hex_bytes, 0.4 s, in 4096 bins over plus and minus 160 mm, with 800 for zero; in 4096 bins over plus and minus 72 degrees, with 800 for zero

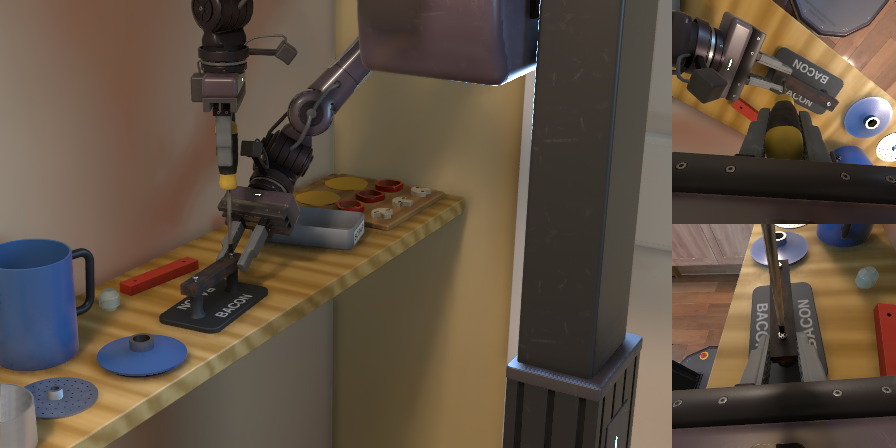R -146 597 1520, -35 56 -75, -91 0 42, 25. L -152 432 1513, 0 100 0, -3 0 -100, 28. Base. Camera 1500, 0 33 94, 100 -1 0

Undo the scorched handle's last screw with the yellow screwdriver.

8037FA7FE800800800FFC80A8088778038006F9FF9800800800
